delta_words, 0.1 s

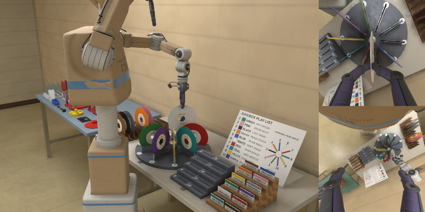R -25 90 1526, 14 99 1, -2 0 100, 126, tips 0 -74 146, 0 74 147. L 130 592 1812, 0 100 -6, -11 6 99, 0, tips 0 6 145, 0 -7 146. Base. Camera 880, 0 31 95, 100 1 0

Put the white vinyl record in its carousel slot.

R right 0 tipaway 0 L right 38 down 23 away 11 ccw 7t500486493i500521489 B500500500
